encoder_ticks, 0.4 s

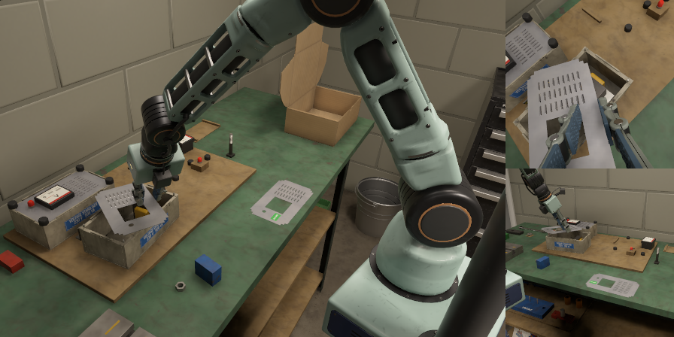R joints -32 28 -5 110 137 -26 81, 567 176 140, 47 -14 -87, -28 -96 0, 28. Torso joints 398. Base. Camera -85 584 691, 55 -64 -53, -74 -67 5
1683,2372,1990,3300,3605,1747,2971,28,398,0,0,2048

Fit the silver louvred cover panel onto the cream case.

1577,2417,1947,3232,3638,1607,3177,0,398,0,0,2048
